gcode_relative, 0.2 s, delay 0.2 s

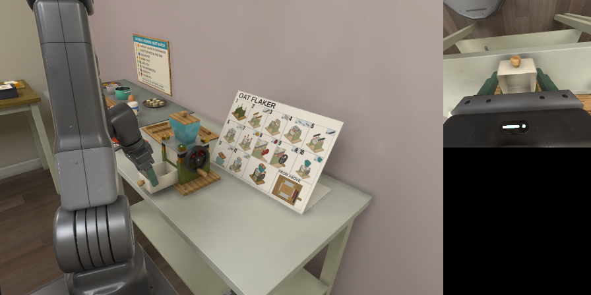R 302 300 919, 27 0 -96, 0 100 0, 78. Base. Camera -21 -421 1431, 59 66 -47, 75 -66 2

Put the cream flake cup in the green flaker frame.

G91 G1 X1.5 Y-0.1 Z0.1 A0.0 B0.0 C0.0 S73.6
